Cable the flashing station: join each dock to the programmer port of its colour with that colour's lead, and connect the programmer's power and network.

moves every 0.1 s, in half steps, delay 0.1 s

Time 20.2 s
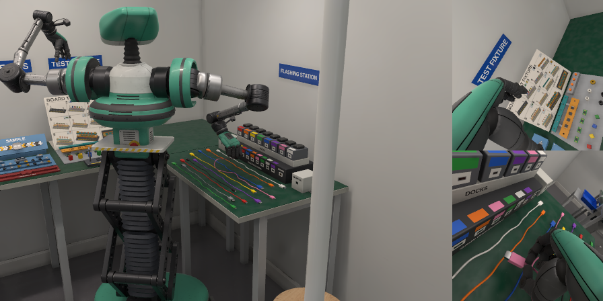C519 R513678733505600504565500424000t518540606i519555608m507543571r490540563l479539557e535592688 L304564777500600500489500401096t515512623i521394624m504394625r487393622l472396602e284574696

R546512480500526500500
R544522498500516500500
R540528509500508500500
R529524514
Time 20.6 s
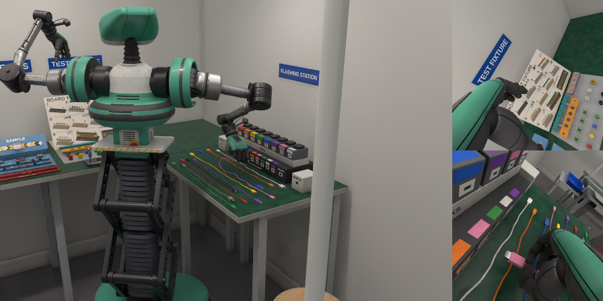C519 R522681729506600504552500414000t518540606i519555608m507543571r490540563l479539557e535592685 L305564777500600500489500401096t515512623i521394624m504394625r487393622l472396602e284574696

R521516511
R510508507
hold
hold
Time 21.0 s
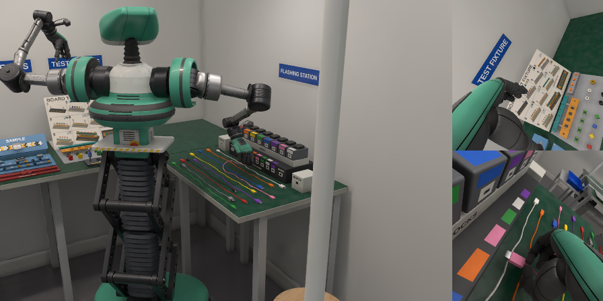C519 R526684731506600503551500414000t518540606i519555608m507543571r490540563l479539557e535593686 L305564777500600500489500401096t515512623i521394624m504394625r487393622l472396602e284574696

hold
R504498505497502498500
R508498510494506498500
R510500514492508497500
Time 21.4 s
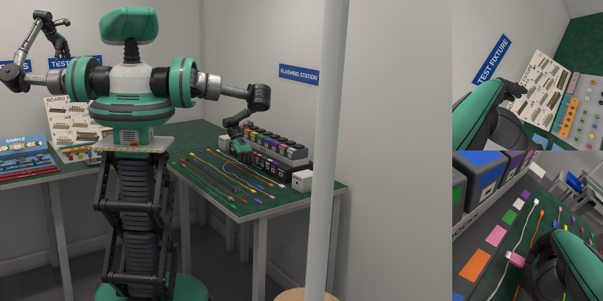C519 R527684732506600501550498413000t518540606i519555608m507543571r490540563l479539557e534593688 L304564777500600500489500401096t515512623i521394624m504394625r487393622l472396602e284574696

R513500513492508497500
R512500510
R510500507498502499500
R507500504
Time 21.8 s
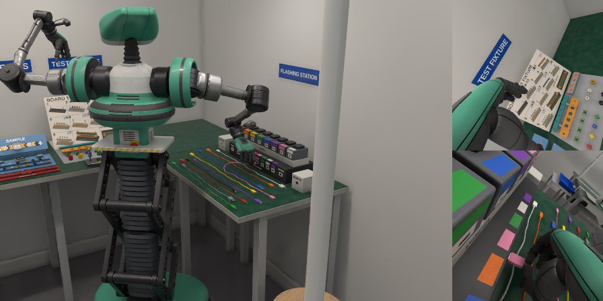C519 R529684734507600497546494412000t517540606i519555608m507543571r490540563l479539557e533595690 L304564777500600500489500401096t515512623i521394624m504394625r487393622l472396602e284574696

R507498504
R507498504t501505498i500495498m500500499r500501499
R507500504i501494497l500500499
Rt501506497
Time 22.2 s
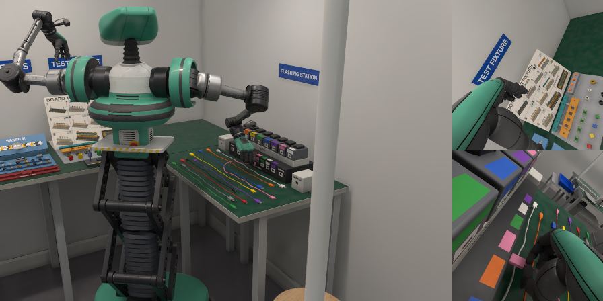C519 R529684734508600497546494412000t516541606i519555608m507543570r490541563l479539557e533595690 L304564777500600500489500401096t515512623i521394624m504394625r487393622l472396602e284574696

hold
Rt502507496i501492496m500500499r500500499l500501499
R502500501
R500500500t503508495i502491495
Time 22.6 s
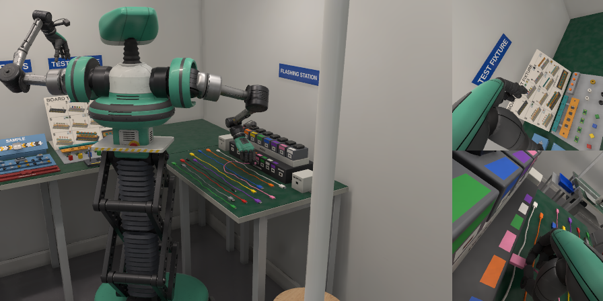C519 R529684734508600497546494412000t516541606i519555608m507543570r490541562l478540556e533595690 L304564777500600500489500401096t515512623i521394624m504394625r487393622l472396602e284574696

R497498498
R495496497t502510494i502490494m500500499r499500499
R498496499
R504496500t502511493i502489493m500501498r500501498l500500499
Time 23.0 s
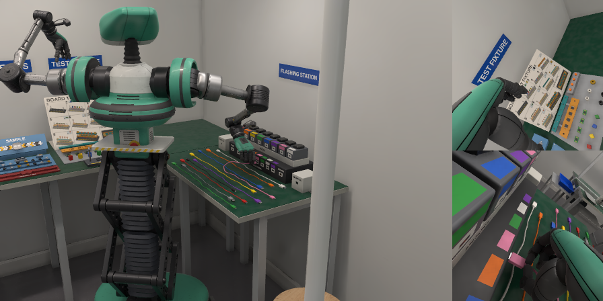C519 R529683734508600497547494412000t517540606i519555608m507543569r490541561l478540556e534594690 L305564777500600500489500401096t515512623i521394624m504394625r487393622l472396602e284574696

R508498503m500500497r500501498l500501498
R507498504m500500497r500501497
R507500504t502512493i502488493m500500497l501501498
R507500504500500500500t503513492i503487492r500501498l500501498
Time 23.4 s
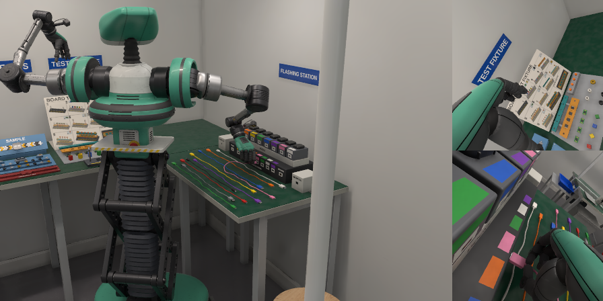C519 R529683734507600497546494412000t517541606i520555609m507544565r490542558l478541553e533594690 L304564777500600500489500401096t515512623i521394624m504394625r487393622l472396602e284574696

Rt503514491i503486491m500501498r500501498
Ri502485490m500501499l500500499
Rt503515490r499500500
Rt503516490i503484490m500500501r500500501l501499500
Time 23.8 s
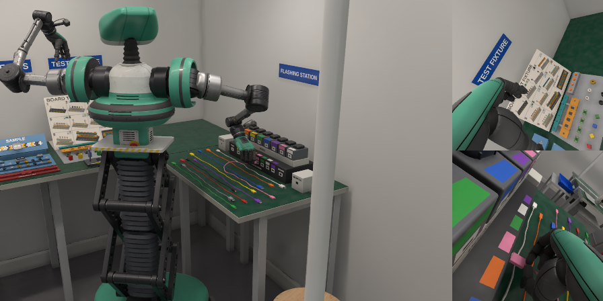C519 R529683734507600497546494412000t517541606i519555608m507545564r490543557l478542552e533594690 L304564777500600500489500401096t515512623i521394624m504394625r487393622l472396602e284574696

R502500501t503516489i503484489l501499501
R500500500t503517489i503483488r500500501
R497500501t504518488i504482487
R496500500
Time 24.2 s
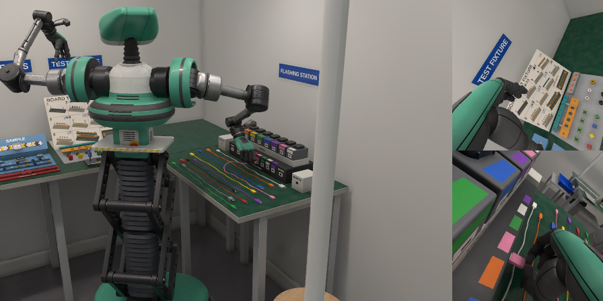C519 R529683734508600497546494412000t517541606i519555609m507545565r490542558l479541553e534594690 L305564777500600500489500401096t515512623i521394624m504394625r487393622l472396602e284574696

R497500501t504519487r500500499
R501500503t503516490i504485490m500500499r500500498l500501499
R504500505t503514491i503486491r500501498
R506500506l500501499
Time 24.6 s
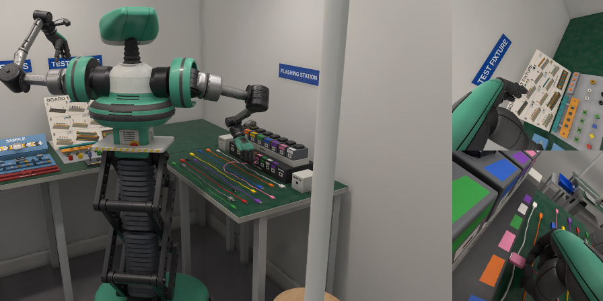C519 R529683734508600497546494412000t517541607i519555609m507545564r490543557l478542552e533595691 L304564777500600500489500401096t515512623i521394624m504394625r487393622l472396602e284574696

Rm500500499l500500499
Rt502513492i503487492
Rt503515490i504485490
Rt503517488i504483488
Rt504521485i505480485
R505500503t504523483i505478483
R508500505t505523482i506478482
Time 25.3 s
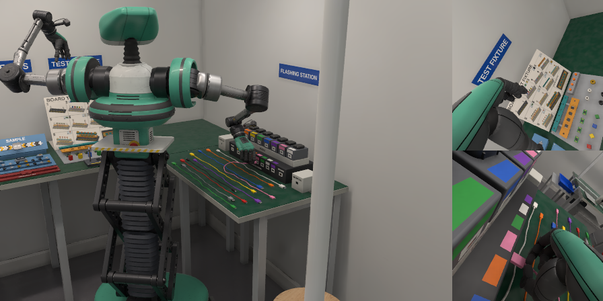C519 R529683735507600497546494412000t517541607i519555609m507545563r490543556l478542551e533595691 L304564777500600500489500401096t515512623i521394624m504394625r487393622l472396602e284574696

R513500509
R515500510i506477482
R515500510
R512500510
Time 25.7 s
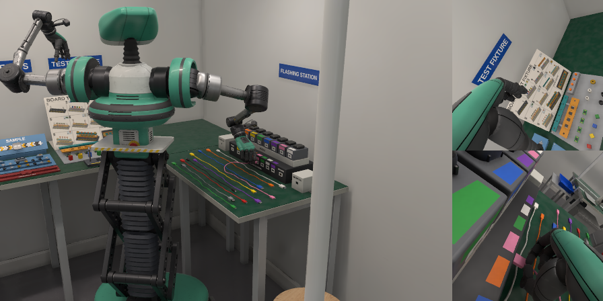C519 R530683735507600497546494412000t517541607i519555609m507545563r490543556l478542551e533595691 L304564777500600500489500401096t515512623i521394624m504394625r487393622l472396602e284574696

hold
hold
hold
R514500511
R516500513
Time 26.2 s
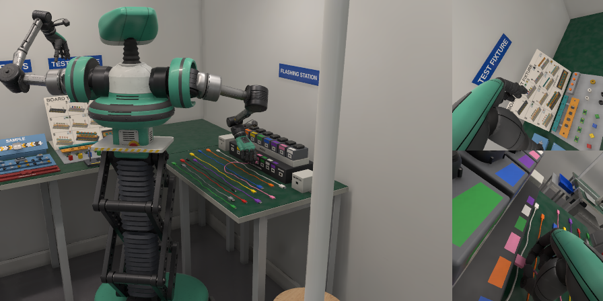C519 R531683736507600497546494412000t517541607i519555609m507545563r490543556l478542551e533595691 L304564777500600500489500401096t515512623i521394624m504394625r487393622l472396602e284574696

R517500514
hold
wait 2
R516500513t505521484i505479483m500500501l500500501
R514500511t503509494i503490492m500499505r500500503l501498502
